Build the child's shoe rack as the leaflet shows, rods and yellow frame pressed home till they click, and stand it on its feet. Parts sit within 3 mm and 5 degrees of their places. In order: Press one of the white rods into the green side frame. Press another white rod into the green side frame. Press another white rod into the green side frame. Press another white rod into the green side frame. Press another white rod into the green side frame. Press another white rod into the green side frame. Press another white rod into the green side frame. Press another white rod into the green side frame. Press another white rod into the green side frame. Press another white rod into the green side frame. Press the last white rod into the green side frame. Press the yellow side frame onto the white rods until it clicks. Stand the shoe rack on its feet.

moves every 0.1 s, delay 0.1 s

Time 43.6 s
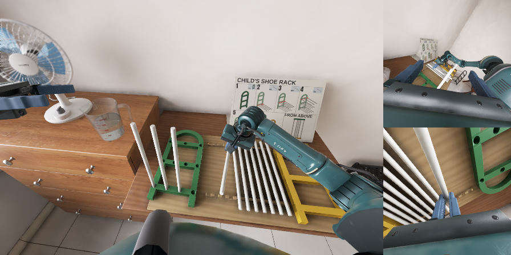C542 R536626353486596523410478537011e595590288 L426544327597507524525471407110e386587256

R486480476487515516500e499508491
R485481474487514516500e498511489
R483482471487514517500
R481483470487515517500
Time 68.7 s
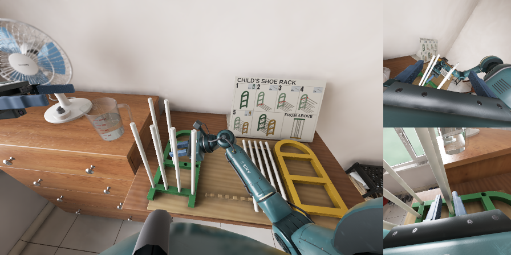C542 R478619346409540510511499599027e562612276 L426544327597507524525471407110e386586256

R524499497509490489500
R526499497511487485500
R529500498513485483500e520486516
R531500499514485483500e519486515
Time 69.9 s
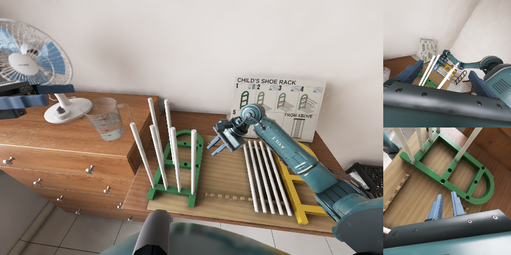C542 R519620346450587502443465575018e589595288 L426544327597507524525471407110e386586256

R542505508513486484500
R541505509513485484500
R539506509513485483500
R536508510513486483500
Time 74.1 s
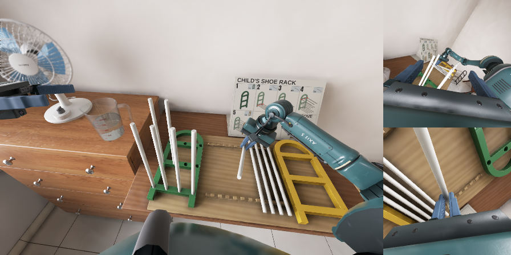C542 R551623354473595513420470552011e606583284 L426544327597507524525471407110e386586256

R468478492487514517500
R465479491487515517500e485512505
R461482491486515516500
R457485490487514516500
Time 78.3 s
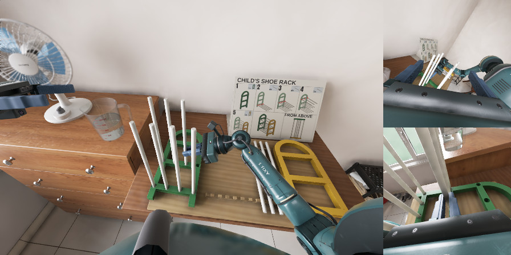C542 R490619344409541511512499599011e574611273 L426544327597507524525471407110e386586256

hold
hold
R501501499501499500500
R509500498503497497500
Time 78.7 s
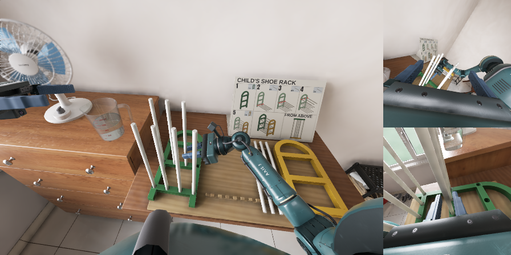C542 R490620344409540511511499599027e574611273 L426544327597507524525471407110e386586256

R517499498505494493500
R523498498509490488500
R525500497512486485500
R527500498513485483500
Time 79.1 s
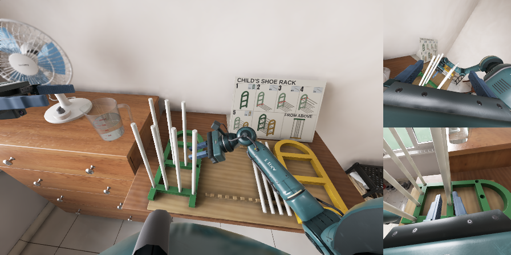C542 R497619343414550506500488599027e579608275 L426544327597507524525471407110e386586256

R529500499513485483500e517485514
R532500500513485483500
R534500502513485484491
R536500503513485484500
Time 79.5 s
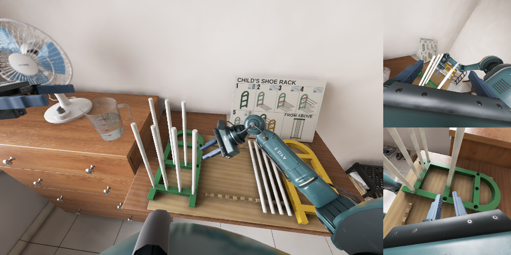C542 R512620343430572500470471591027e590599282 L426544327597507524525471407110e386586256

R539501504513485483500
R540502505513485483500
R540502506513485483500
R540503507513485483500e517485500
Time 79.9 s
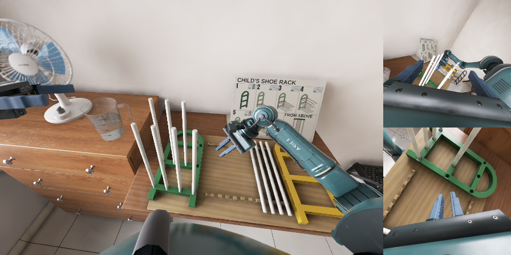C542 R526620344447585502447466577018e596593284 L426544327597507524525471407110e386586256

R540504509513486483500
R540505510513486483500
R539506509513485483500
R536507509513485484500
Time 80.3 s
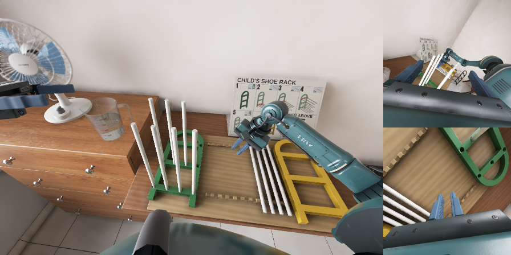C542 R543622348469594510424469557018e604586284 L426544327597507524525471407110e386586256

R534508510513485483500
R531509510514486483500
R528511510514486483500
R524513509513486483500
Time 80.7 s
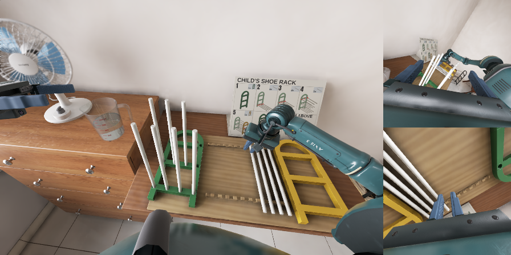C542 R557626352489596525408481533018e610580281 L426544327597507524525471407110e386586256

R520513508512486484500e506498491
R515516506510488487500
R510517504508491490500
R505511502
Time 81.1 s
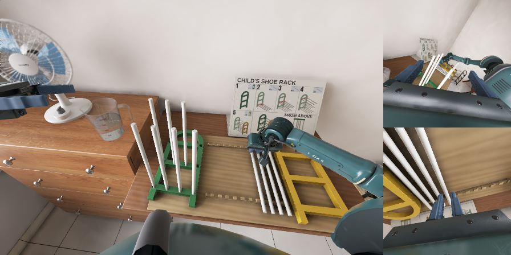C542 R565632355502592540401497513018e613579277 L426544327597507524525471407110e386586256

R502504501502499498500
hold
hold
R500508500
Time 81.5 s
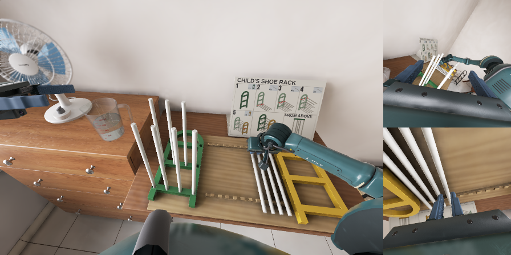C542 R566634356504590543401500510018e613580276 L426544327597507524525471407110e386587256

R500516500
R500519499
R499516500
R499512500
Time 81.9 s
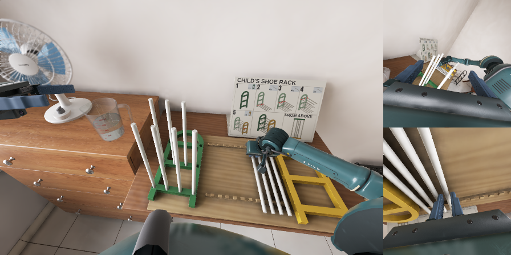C542 R566640355504590542401500511018e612581276 L426544327597507524525471407110e386587256

R500508500
R501504500
hold
hold
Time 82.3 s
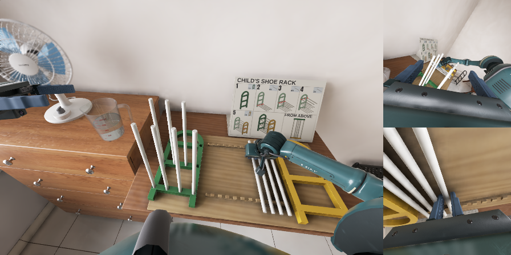C542 R565643355504590542401500511018e611583276 L426544327597507524525471407110e386587256

R500500500500500500483
hold
hold
hold
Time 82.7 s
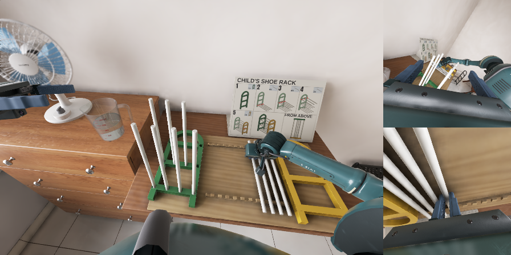C542 R565643355504590542401500511011e611583276 L426544327597507524525471407110e386587256

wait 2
R500491500
R500482500499501501500
R498478499497503504500
R496480498494506507500
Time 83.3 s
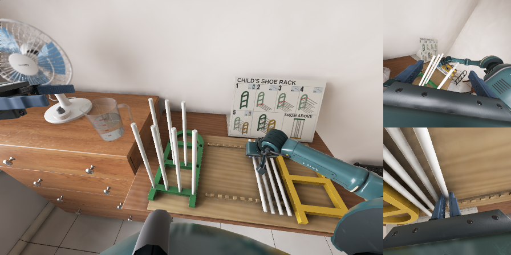C542 R566640355504591542401499511011e612581276 L426544327597507524525471407110e386587256

R494480496491510511500
R492479495488513515500
R489478494487515517500e497501505
R486478493486515517500
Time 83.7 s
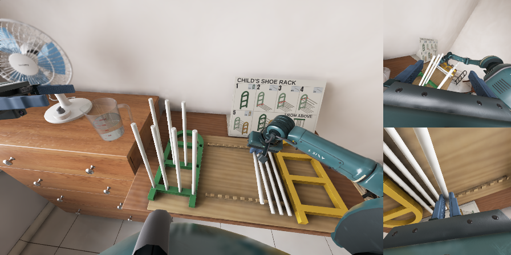C542 R563631354495595531404487525011e613579278 L426544327597507524525471407110e386587256

R481478491487514517500
R478478491487514517500
R474479490487515517500
R470479490486515517500
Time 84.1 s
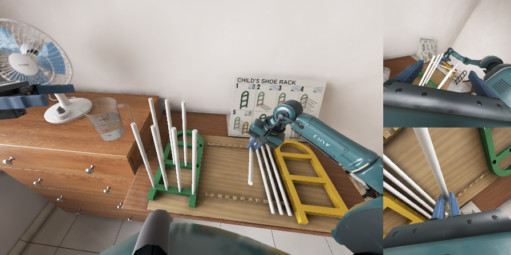C542 R556621351476596515417472549011e611580281 L426544327597507524525471407110e386586256

R467481489487514517500
R466483489487514516500
R464486489487515516500
R463489490487515517500e486517499
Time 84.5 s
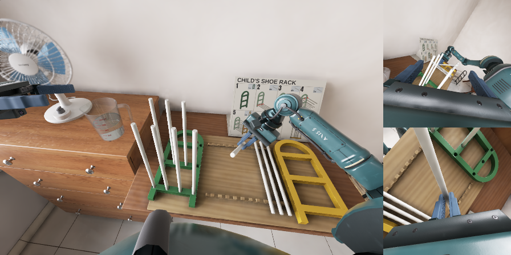C542 R543613346455589504438466571011e607583283 L426544327597507524525471407110e386586256

R462492491487515517500
R463494492487514517500
R464497494487514517500
R467499496487515517500
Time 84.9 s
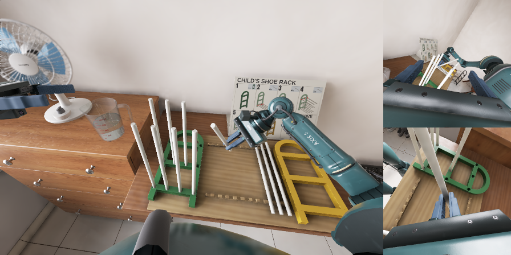C542 R527609342435576500464470588011e601590282 L426544327597507524525471407110e386586256

R469501498487515517500
R471502499487515517500
R474504500487515516500
R477505501487515516500
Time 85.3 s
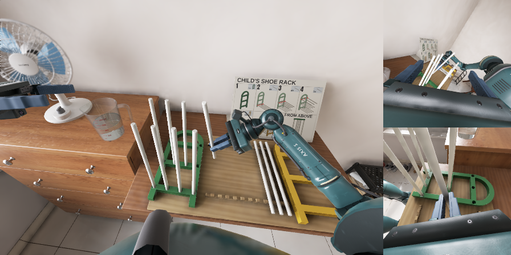C542 R513609341418558502490482598011e595598278 L426544327597507524525471407110e386586256

R479506502490512513500
R482507503493508509500e483515490
R489504502496504505500e488509495
R496502501
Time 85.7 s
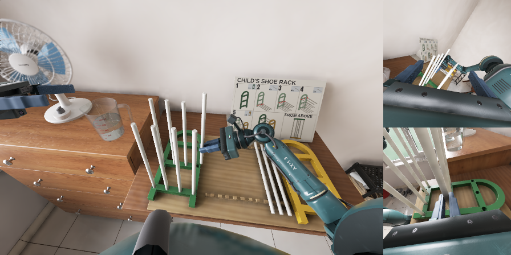C542 R504611342410542509509498600011e588605272 L426544327597507524525471407110e386586256

R500500500
hold
hold
hold
R498505499
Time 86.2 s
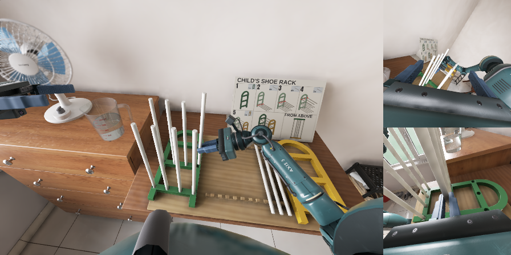C542 R503611342409541510511499599011e587606272 L426544327597507524525471407110e386586256

R497511499
R497513499
R499512500
R500512500
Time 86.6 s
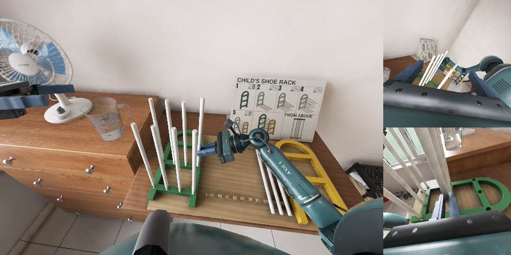C542 R502616342409541510510499599011e586607271 L426544327597507524525471407110e386586256

R500513500
R500513500
R500512500500500499500
R500514499499501497500
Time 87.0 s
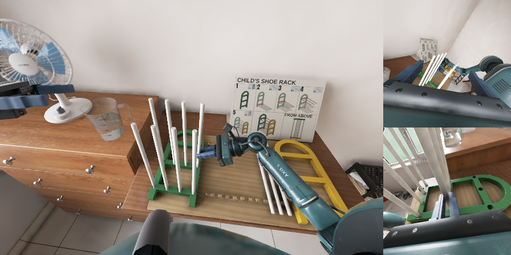C542 R502620342409540510511499599011e585608270 L426544327597507524525471407110e386587256

R500517499
R501517499499500497500
R501516499
R501511499
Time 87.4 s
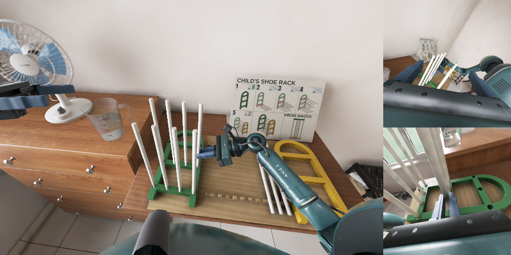C542 R502620343409540511511499599011e585608270 L426544327597506524525472407110e386587256

R502505499499500498500
R501499499499500500500
R500494499
R500493499
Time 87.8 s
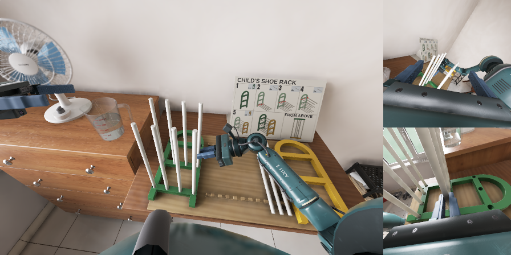C542 R502620342409541511511499599011e586608269 L426544327597507524525471407110e386586255

R500494500500499501500
hold
R500498500500500502500
hold
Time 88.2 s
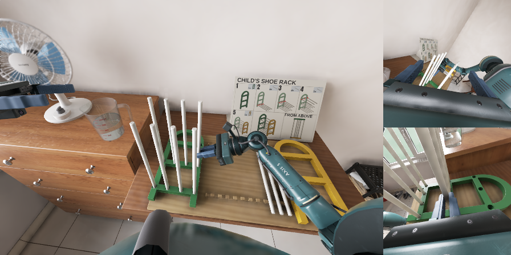C542 R502618342409541510510499599011e586607270 L426544327597507524525471407110e386586256

hold
R500503500
R500506500500500501516
R500505500
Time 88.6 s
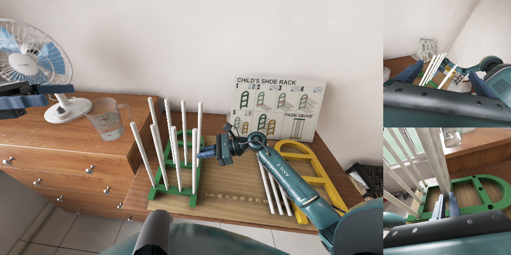C542 R502620342409541510511499599011e586607270 L426544327597507524525471407110e386586256

R500502500
hold
R501501499
R508500498503497497500
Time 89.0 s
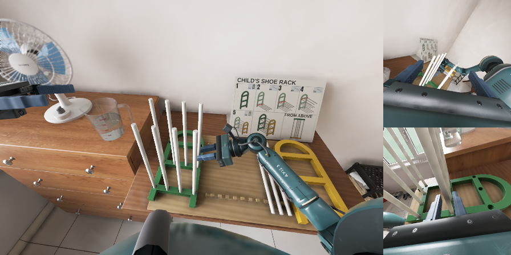C542 R502620342409540510511499599027e586608270 L426544327597507524525471407110e386586256

R516499497506494493500
R521498498509490489500
R523499498512486485500e514486513
R525499499513485483500
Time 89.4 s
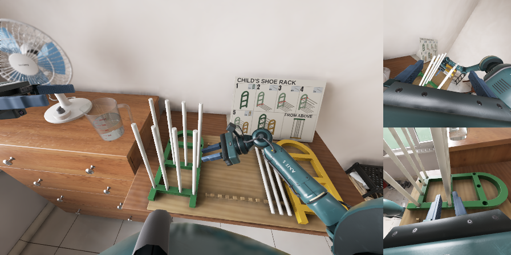C542 R509620341414550505499489599027e590605271 L426544327597507524525471407110e386586256

R527500500513485483500
R530501501513485483500
R532500502513485483491
R534500503514485483500
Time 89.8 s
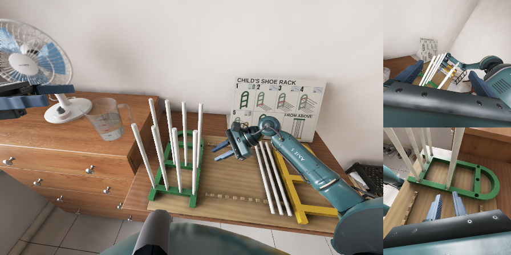C542 R521620341428570499473473592027e597597277 L426544327597507524525471407110e386587256

R536501505513485484500
R538502506513485483500
R538502507513486483500
R538503508513486483500e513486500
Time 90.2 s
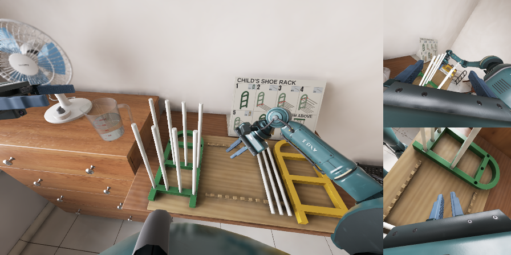C542 R536621343448585501447466577018e604589280 L426544327597507524525471407110e386587256

R537504509513485483500
R536505511513485483500
R536506511513485483500
R534507510513485484500
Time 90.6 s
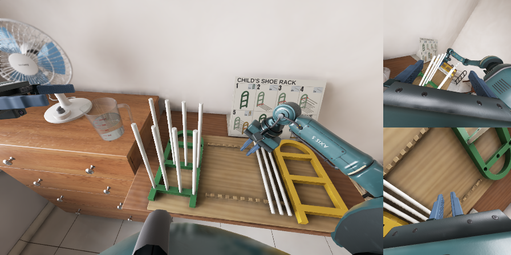C542 R554623347471595511421470554018e611581279 L426544327597507524525471407110e386586256

R532508511514486484500
R529510510513486483500
R525511510513486483500
R521512509513485483500
